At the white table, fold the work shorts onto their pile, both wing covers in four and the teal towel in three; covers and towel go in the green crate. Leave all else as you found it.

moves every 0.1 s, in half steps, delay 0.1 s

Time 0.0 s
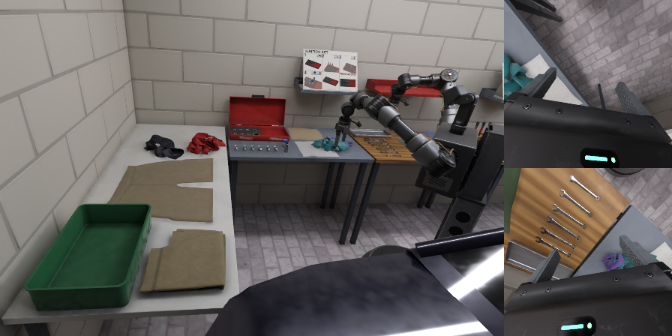C528 R747655744500600500441500419110e804575718 L644674669500600500441500419110e660598608

hold
R500494500 L500494500
R500482500e500484500 L500484500e500484500
R500468498e500466500 L500468500e498466500
R500454498e500454500 L500452498e500454500
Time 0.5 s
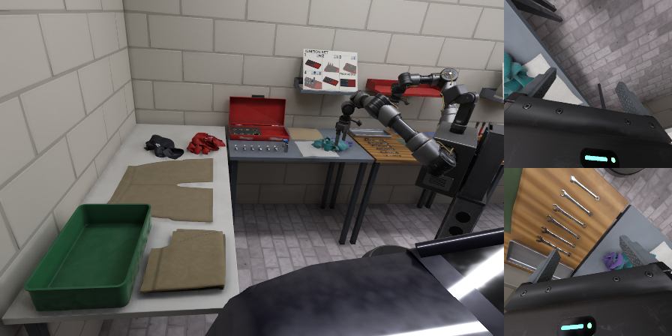C528 R746652744500600500441500419110e804574718 L644672669500600500441500419110e660597608

R502444498e500452496 L500444498e504452500
R500448500e500454496 L500450500e504454500
R500456500e498456498 L500456500e502456500
R500462500e500460502 L500460500e498460500
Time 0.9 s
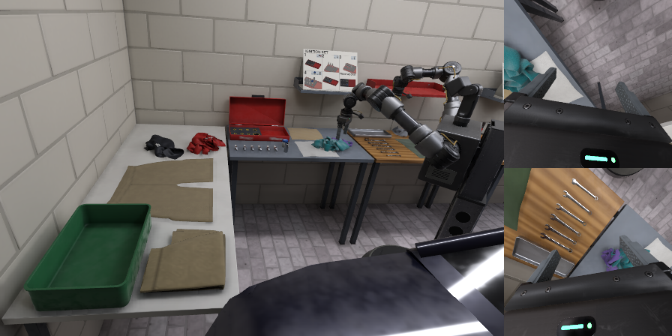C528 R747642744500600500441500419110e804564717 L644661669500600500441500419110e661587608

R500458500e500458502 L500458500e498458500
R500456500e500456500 L500458500e500456500
R500458500e500458500 L500460498e498458500
R500468498e500464506 L500468498e494464500
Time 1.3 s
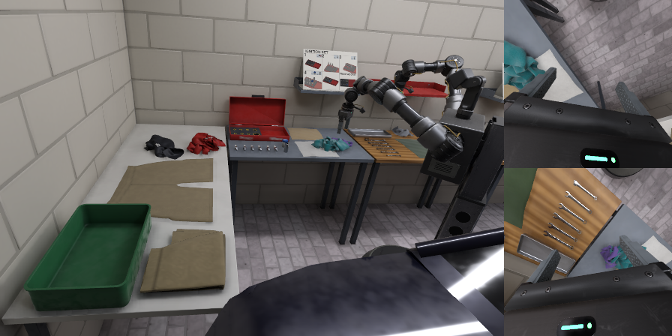C528 R747633744500600500441500419110e804555718 L644652669500600500441500419110e661578608

Re502480506 L500486500e494480500
hold
hold
hold
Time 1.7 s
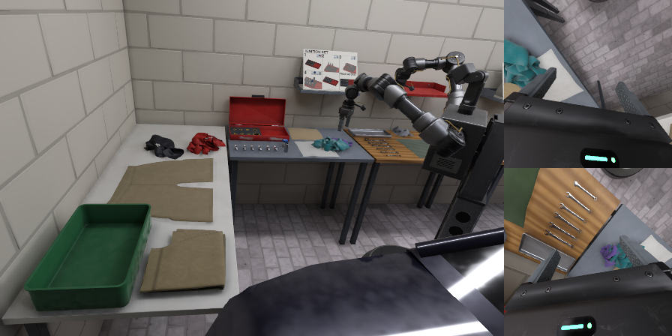C528 R747630744500600500441500419110e804550718 L644650669500600500441500419110e660573608

hold
hold
R500498500 L500498498 B502500506
B506500518
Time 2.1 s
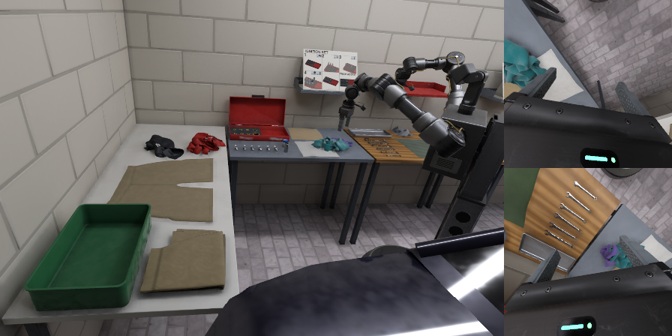C528 R747630744500600500441500419110e804550718 L644649669500600500441500419110e660573608

B511500532
R490500500 L492504498 B515501545
B519501556
B522501565
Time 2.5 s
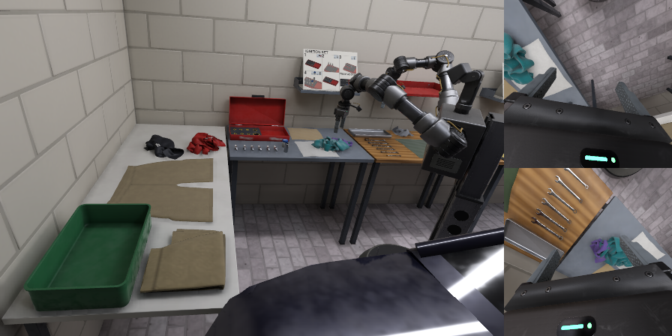C528 R726630744500600500450500414110e790550723 L632649658500600500450500414110e655573601

L498500496 B524502571
R500500498 B526502576
R498498496 B526502576
B526502574
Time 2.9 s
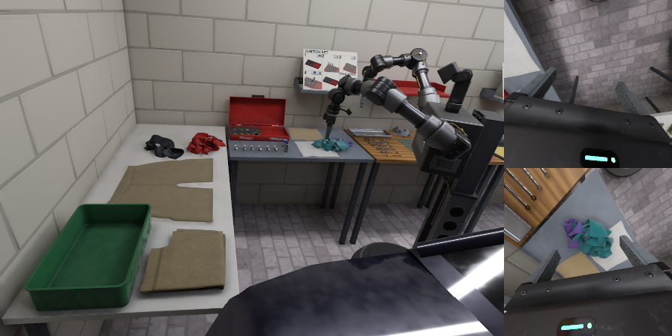C528 R685630736500600500469500405110e752550729 L611649632500600500469500405110e646573581

B524502571
B522501564
L504496500 B519501556
B516501547
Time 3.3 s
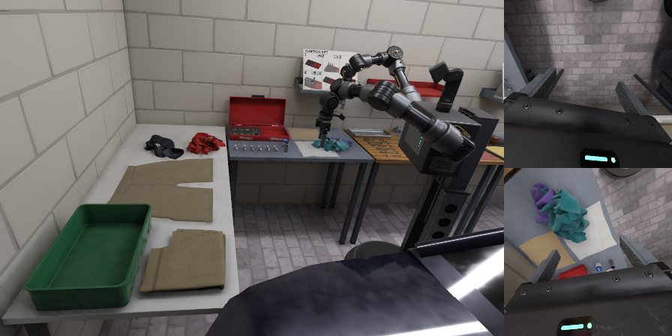C528 R647630720500600500489500401110e714550727 L596650604500600500489500401110e641573561

R504500502 L502498502 B512501535
L502500502 B507500520
L504498504 B504500508
R508498504 L506496506 B504500501
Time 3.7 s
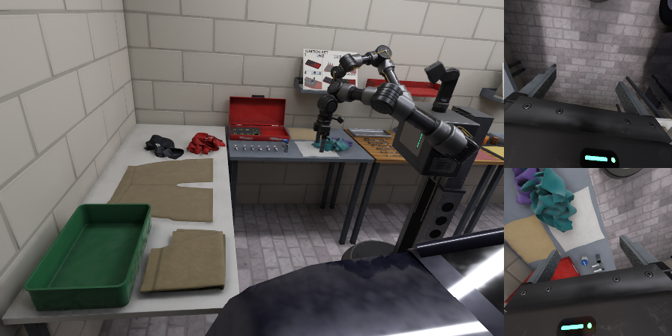C528 R632630711501600500498500400110e695550723 L592650590500600500498500400110e640573550

B510500500
B517500500
B524500499
B530500499
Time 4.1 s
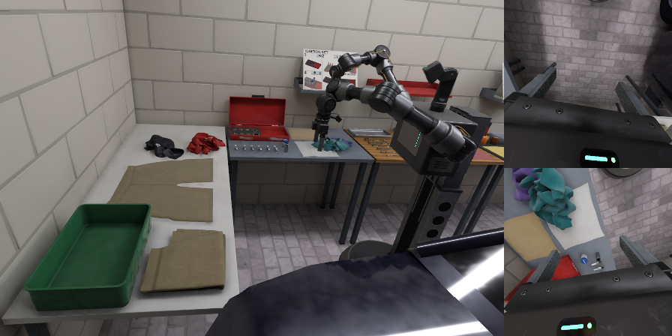C528 R628629712500600500498500400110e691550724 L588649591500600500498500400110e636573550

B536500499
B542500499
B547500499
B552500500
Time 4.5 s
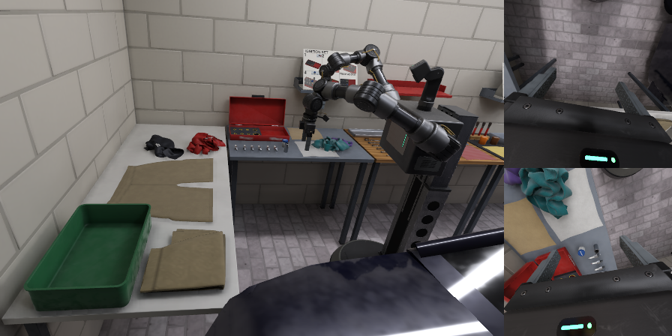C528 R612630712500600500498500400110e676550724 L571649592500600500498500400110e621573551

B557500500
B562500500
B565500500
B569500500
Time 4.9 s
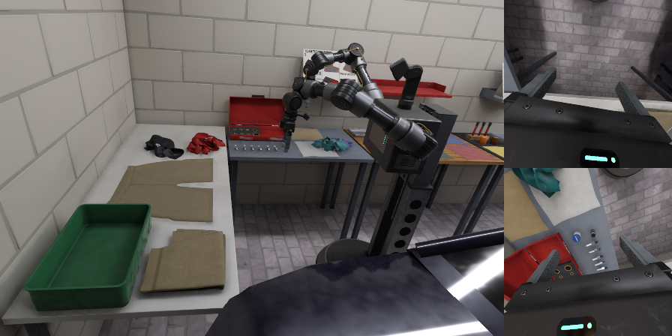C528 R587630713500600500498500400110e652550724 L546649592500600500498500400110e598573551

B571500500
B572500500
R500500500 B574500500
B575500499
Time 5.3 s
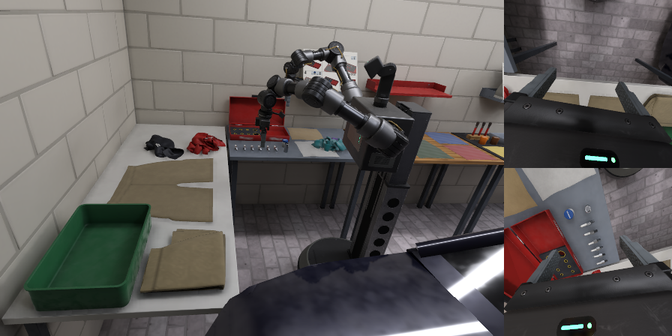C528 R557630713500600500498500400110e622550725 L516649593500600500498500400110e568573552

B576500500
B574500500
B574500500
B571500500
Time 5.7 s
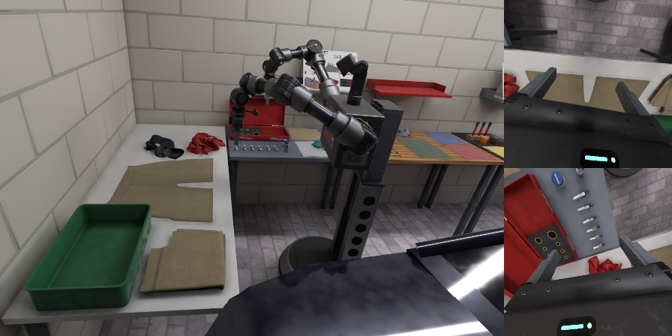C528 R525630714500600500498500400110e590550726 L484649594500600500498500400110e536573553

B570500500
B566500500
B564500500
B560500500
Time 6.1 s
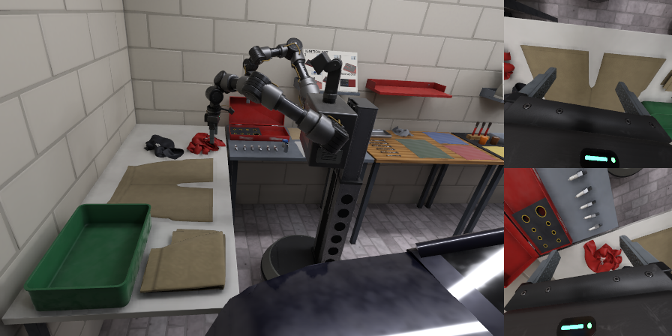C528 R496630715500600500498500400110e561550727 L455649594500600500498500400110e506573553

B556500500
B550500500
B546500500
B539500500
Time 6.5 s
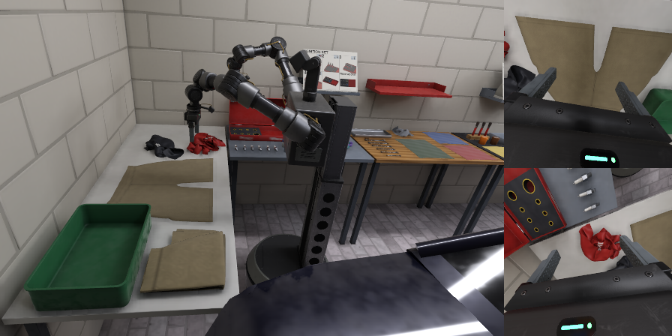C528 R472630715500600500498500400110e537550727 L432650595500600500498500400110e482573554

B533500500
B527500500
B521500500
B515500500
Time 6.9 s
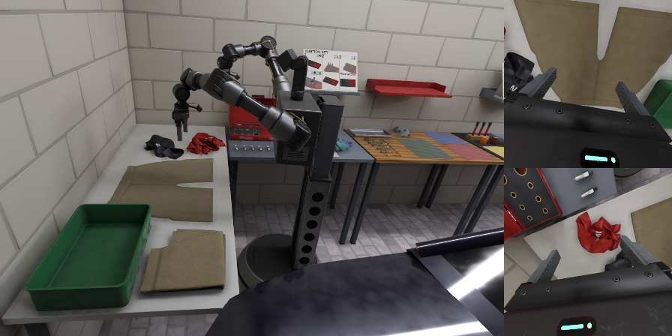C528 R459630716500600500498500400110e522550727 L418650595500600500498500400110e468573554

B508500500
hold
hold
hold
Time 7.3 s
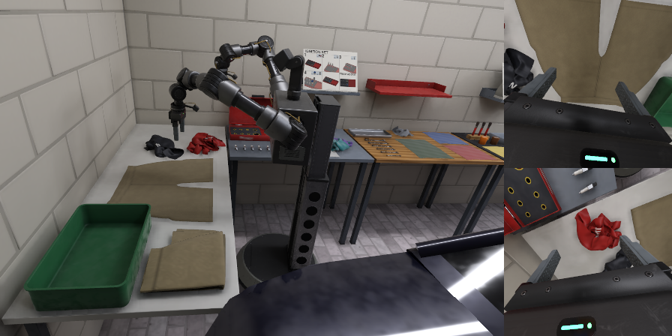C528 R456630716500600500498500400110e518550728 L415649595500600500498500400110e463573555

hold
hold
B501500501
B506500509
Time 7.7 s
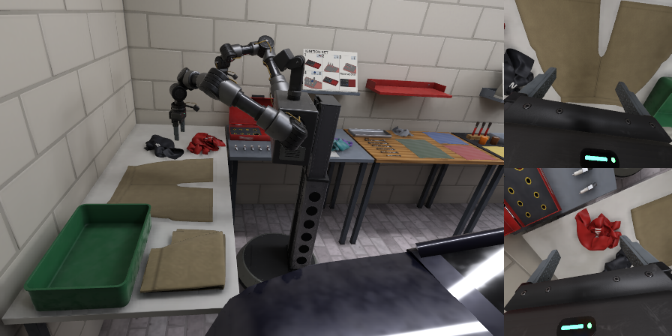C528 R456630716500600500498500400110e518550728 L415649595500600500498500400110e463573555

B516500523
R494500496 L496502496 B528501540
B539502554
L488508492 B546503563
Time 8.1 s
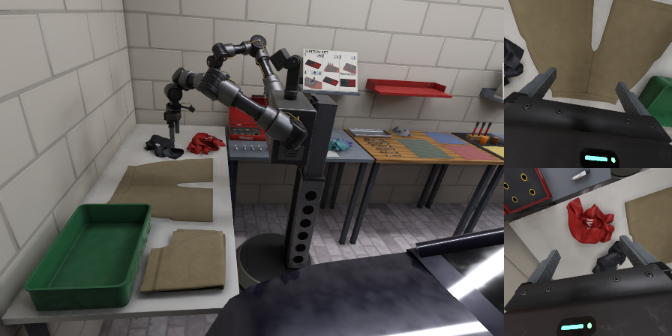C528 R440629706499600500506500400110e504550724 L410648583499600499506500400110e460573548

B549503567
R502498496 L502498496 B549503568
B546503564
B540502557
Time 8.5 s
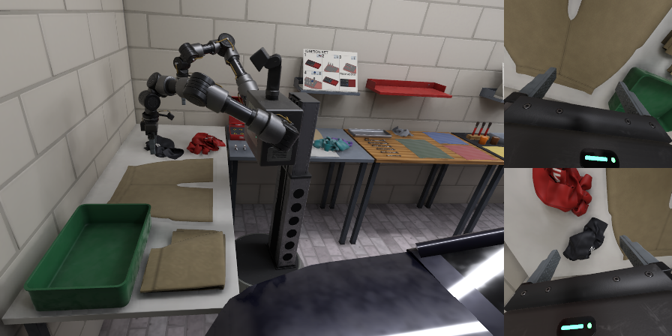C528 R399630677500600500526500403110e460550708 L394650549500600500526500403110e453573526

B533502545
B522501531
R506498506 L504496506 B510500514
R510496510 L508494510
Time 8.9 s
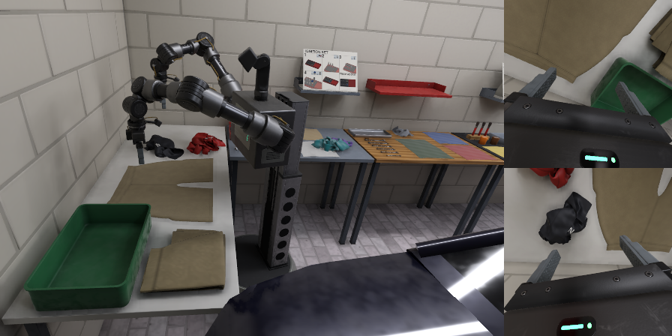C528 R378630655501600501537500407110e433550692 L389650528501600501537500407110e450573511

hold
hold
hold
hold
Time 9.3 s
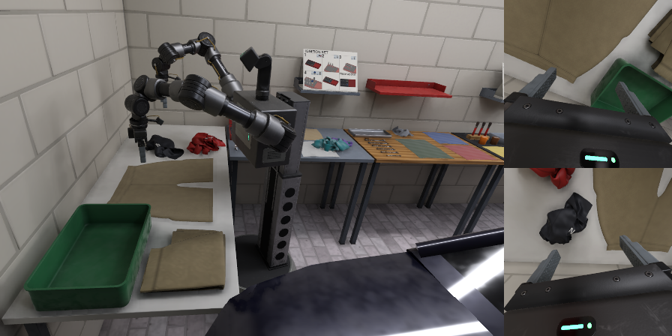C528 R380630657500600500537500407110e432550691 L390649530500600500537500407110e450573511

hold
hold
hold
hold
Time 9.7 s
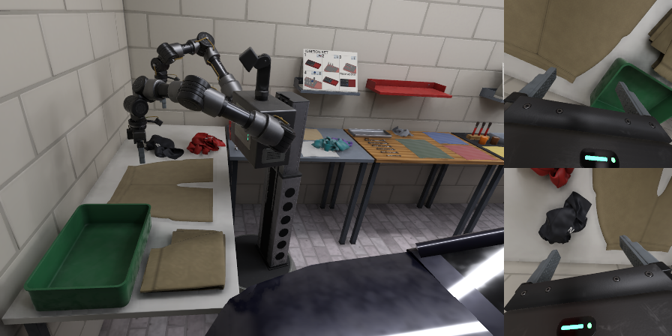C528 R380630656500600500537500407110e432550691 L390649529500600500537500407110e450573511

hold
hold
R500498502
R502496508498500502500
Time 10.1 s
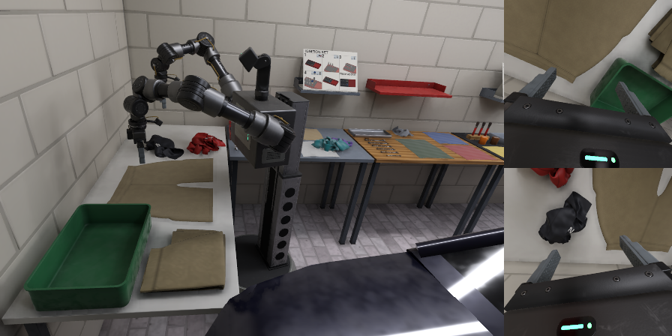C528 R379630656500600500537500407110e432550691 L390649529500600500537500407110e450573511

R502496516496498504500
R500496522494496504500
R500494526494496506500
R500492530492496506500
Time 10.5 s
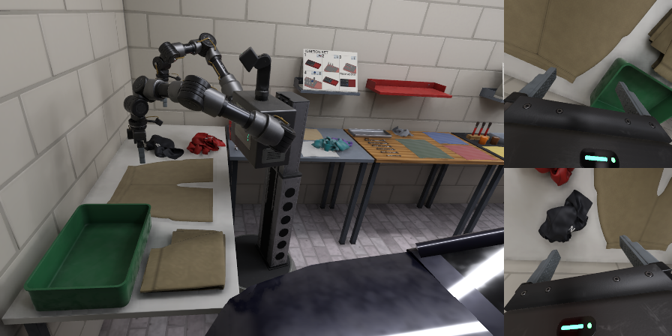C528 R379629660498600497539498408110e434551695 L390649529500600500537500407110e450573511

R502494534492494508500
R504496538490492510500
R504498540488492510500
R504502540486490510500
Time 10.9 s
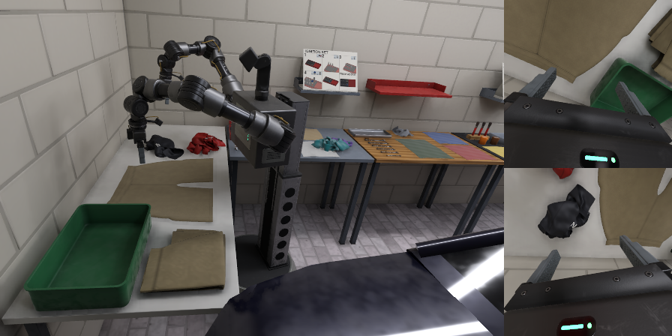C528 R380628667492599489543494410110e439554705 L390649529500600500537500407110e450573511

R504508538486488512500
R504512536486486514500
R504516530484484516500
R504522522482480516500
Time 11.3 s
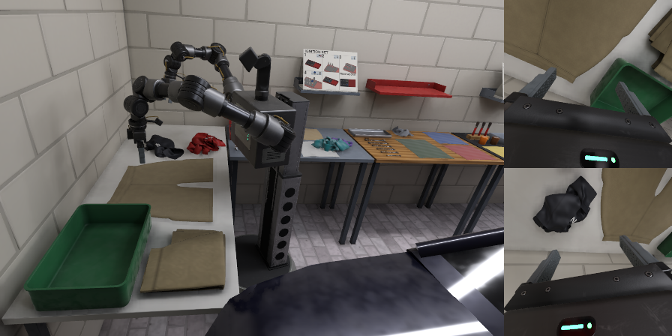C528 R380630675485596477553488416110e446564718 L390649529500600500537500407110e450573511

R500528512482476518500
R496530500484474520500
R494532486484472520500
R490532472482468522500
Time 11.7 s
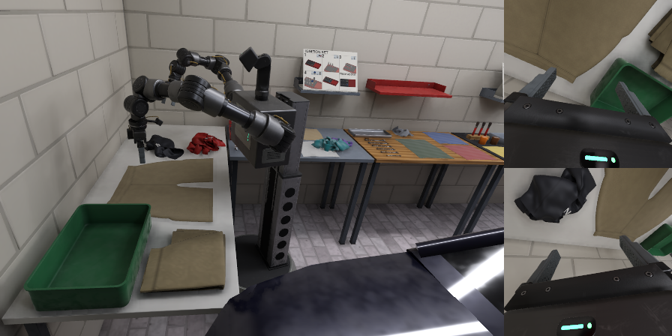C528 R380636677477589461569486428110e451582730 L390649529500600500537500407110e450573511

R486532456482464526500
R482530440484462528500
R480528424486460528500e458594496
R480526408486460526500e446600484
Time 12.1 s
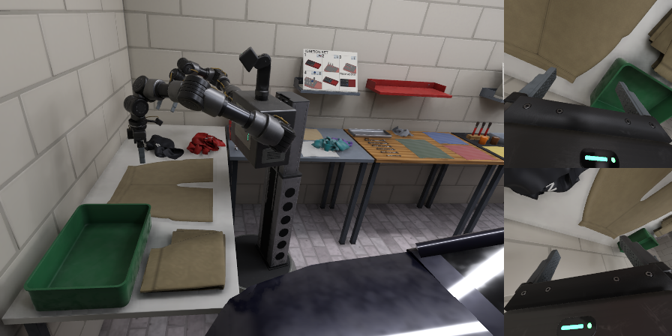C528 R377642667475579444587493451110e448602734 L390649529500600500537500407110e450573511

R480524394486458524500e432592470
R480522382488458522500e426574456
R486522370490458520500e416560444
R494522364494458516500e414550432
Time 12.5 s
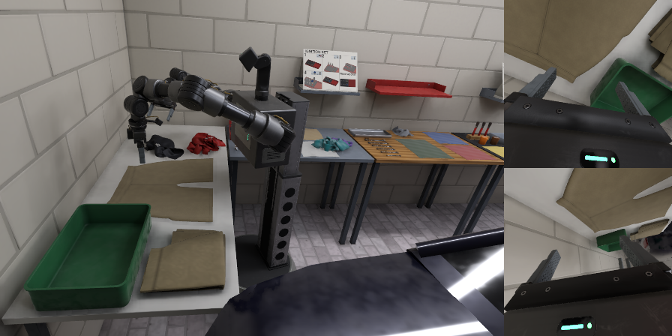C528 R373648643482568429598506481110e434621728 L390649529500600500537500407110e450573511

R502520356498458514500e408532420
R508516356502458514500e406512410
R516512358506456516500e412490406
R524508362512456518500e416472398
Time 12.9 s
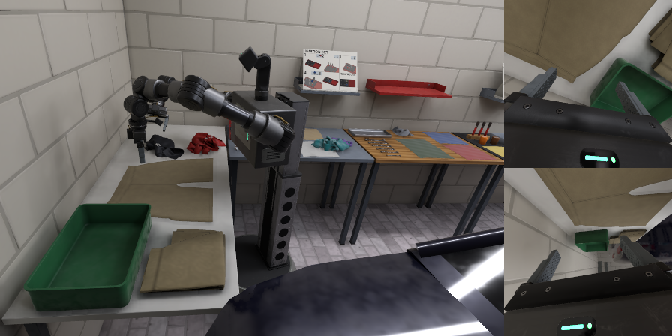C528 R375652613499567426598516513110e415628711 L390649529500600500537500407110e450573511

R528502374516456522500e426456396
R530502386520456526500e432440392
R530504398524458528500e444430390
R528508416528462528500e458420394
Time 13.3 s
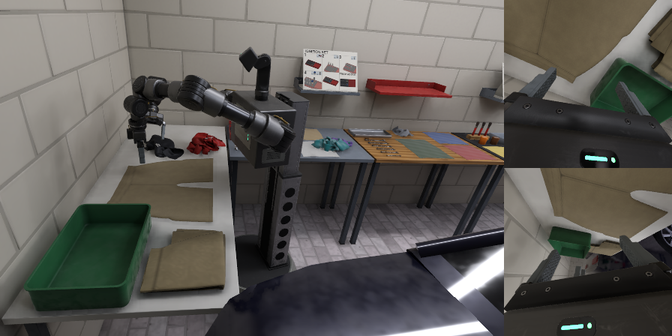C528 R381653587510576436584528546110e398620688 L390649529500600500537500407110e450573511

R522512436532466530500e472410398
R512514456534470530500e484412406
R504514476534474528500e496412412
R494512490536478528500e504416420
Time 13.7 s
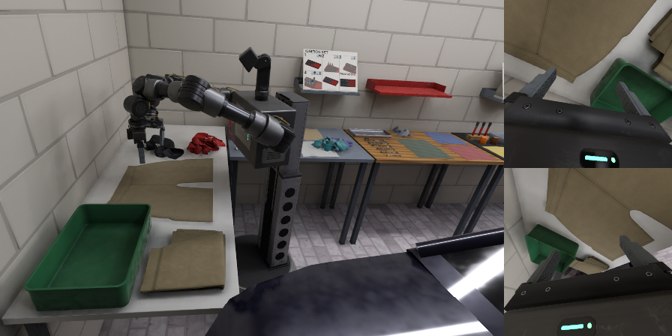C528 R385656574505590458563530572110e392602665 L390649529500600500537500407110e450573511

R484510504536482528500e512418422
R476504512536486528500e518424430
R470496520534490528500e524428436
R466490526532492526500e528432442
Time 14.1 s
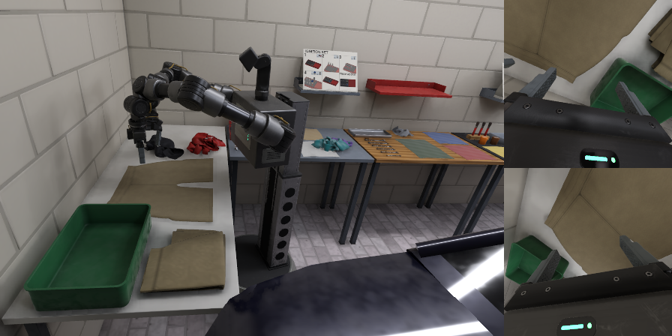C528 R381658575489598482547521586110e395585649 L390649529500600500537500407110e450573511

R464484530530494524500e530436448
R462476532528496524500e530442452
R462472532526496524500e530450458
R464470530524498522500e530456462
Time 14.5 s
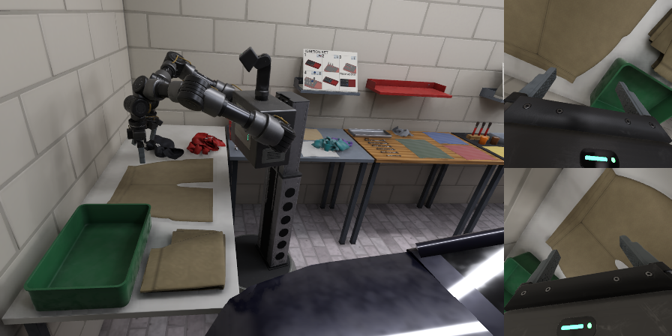C528 R373654581471596502540510591110e401571638 L390649529500600500537500407110e450573511

R468470528520500518500e528462468
R474470526518500516500e526468474
R478474522514500514500e522474478
R482478518512500512500e518480482
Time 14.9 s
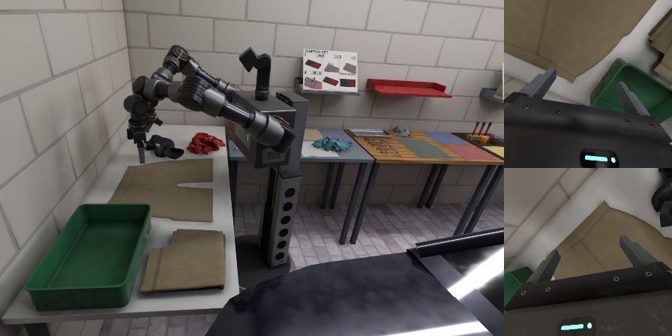C528 R366648587459590515539503592110e407563632 L390649529500600500537500407110e450573511

R486482512508500508500e512486486
R492490508506500504500e508492492
R496494504
R500498502500500502500
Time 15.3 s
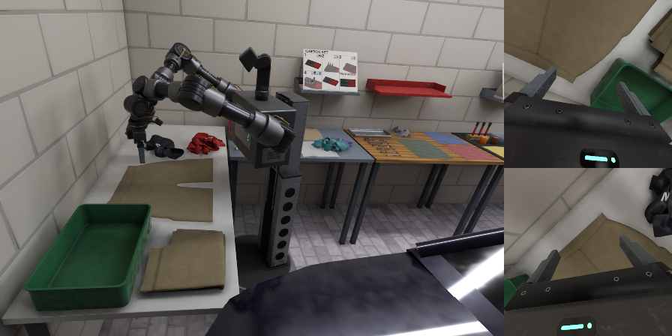C528 R364645589454587519539500592110e410560629 L390649529500600500537500407110e450573511

hold
hold
R500500498500500500460 L502500500500500500460
R498502494500500500460 L506500496500504500460
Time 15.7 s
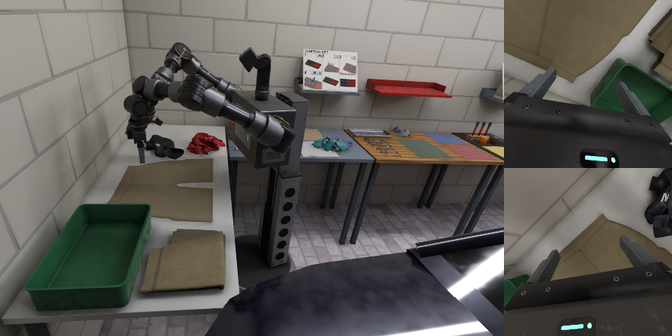C528 R364644590454587519539500592110e410559629 L390649529500600500537500407110e450573511

R496504490500498500460 L512502494500510500460
R494506486500496500463 L520504490500516502460
R492508480500494500500 L528506484500522502473
R490514474500492500500 L536508480502526502500
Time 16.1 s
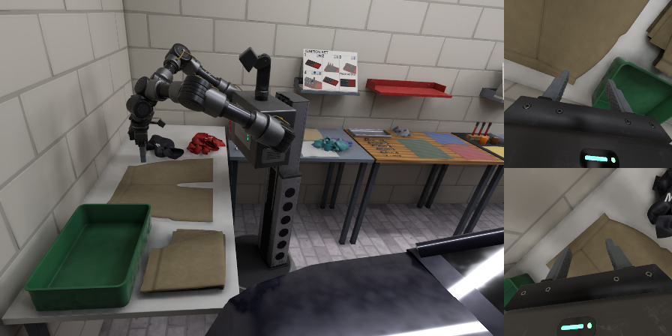C528 R362645587454587518537500593056e410560628 L393650528499600500529500404060e451572507

R488518470500490500500 L540512480502530502500
R486522466500490500500 L544514480500534502500
R484524464500490500500 L546518480500536502500
R486526466500490500500 L546520480502536502500
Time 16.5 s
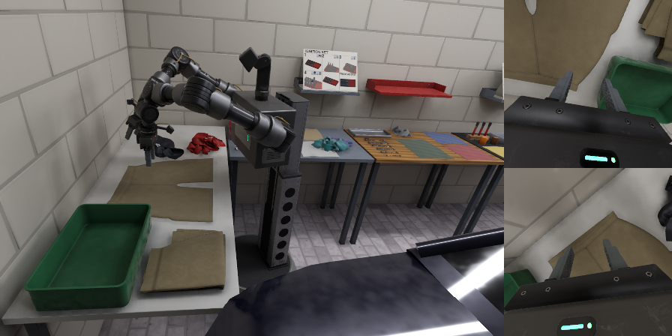C528 R360650581453587515531500595054e409564624 L402653524498600501506501400054e456570495

R486526464500490502500 L546524480502536502500e528496448
R486530464500490502500 L546526480500536504500
R488532464500490500500 L546528480500536504500
R488534464500490500500 L546530482500536502500
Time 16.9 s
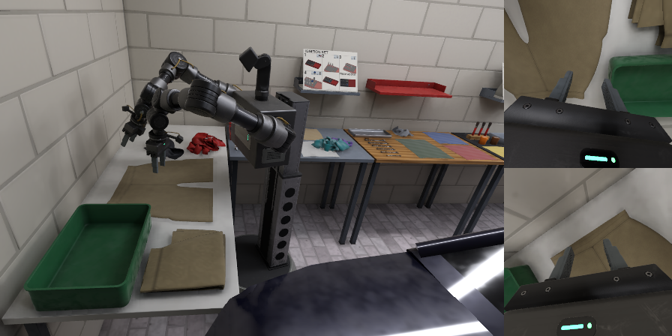C528 R357656573451587512524500597054e408569618 L411658520495600502480501402054e462570484

R486534462500490500500 L546532482500536502500
R488536462498490500500 L546534484502536502500
R488538462498490500500 L546534484502536502500
R488538462500490502500 L546534486500536502500
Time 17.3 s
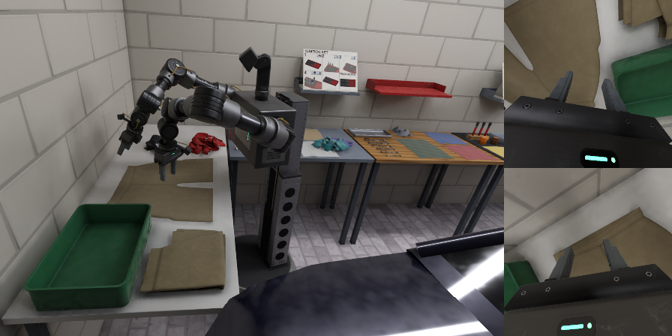C528 R354663565451587508516500599054e406575612 L421665516494600504454501411054e467572475

R490538464500490502500e492544476 L546534486500536502500e518512470
R490540462500490500500 L548536486502536502500e520514468
R490542462500490500500 L546538488502536502500
R490544460500488500500e494550478 L546542490504536502500
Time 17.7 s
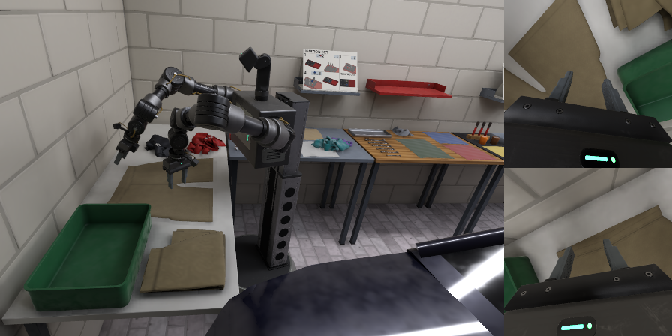C528 R352672557450587505509499600054e405584606 L431673513493600506432500426054e471576467

R490548460498488500500e488564484 L546546488506534502500
R490552462498490500500e492566480 L546550490506534502500
R490556460500490502500e500568476 L546554492506536502500
R490558458500488502500e504568474 L546558492506536502500
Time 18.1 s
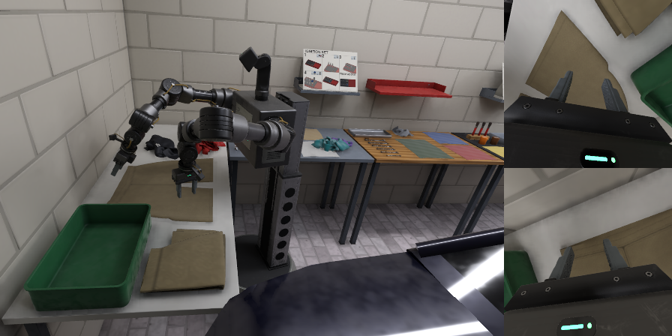C528 R350682548451587501501500600054e404597601 L441683511494599511415501447054e475583460

R492562458500488500500e510568470 L548560492506536504500
R492560460500490500500e514568470 L546562492506534504500
R494560462500490502500e518570466 L544560494504532502500
R494554466498492502500e520562470 L538554496504528502500e516558474
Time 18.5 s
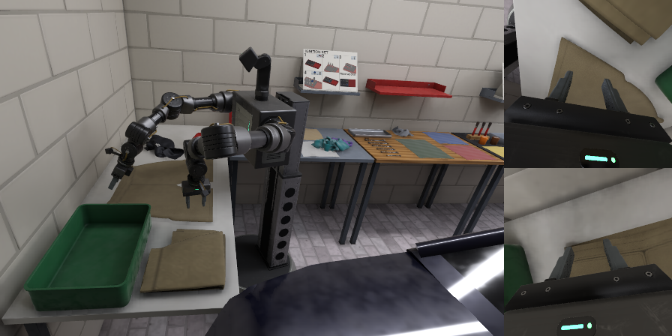C528 R348695540451587497494499600054e406611594 L451696510495598517405501470054e478593453

R496546472498492500500e522552472 L532544496504524502500e520560476
R496532478 L524534496504518502500e518548480
R498524486500496500500 L518524498502512500500
R498512492 L510514500
